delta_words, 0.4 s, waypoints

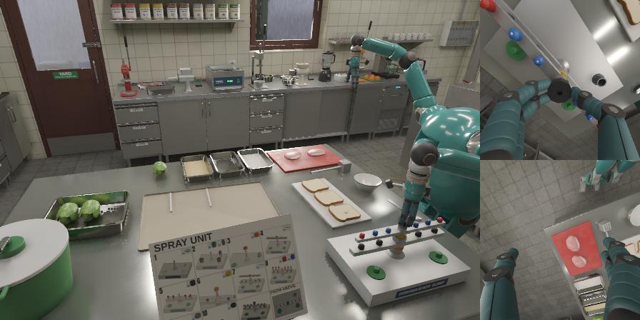R 656 370 1809, 0 100 0, -4 0 -100, 126, tips 0 -75 146, 12 74 147, -12 74 147. L 543 609 810, 0 100 0, 47 0 88, 27, tips 0 23 145, 12 -21 146, -12 -20 146. Base. Camera 812, 0 44 90, 100 0 0

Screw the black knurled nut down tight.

R right 0 L left 1 up 1 near 1 cw 49 close 14t500470485i500523491m500523491 B500500500
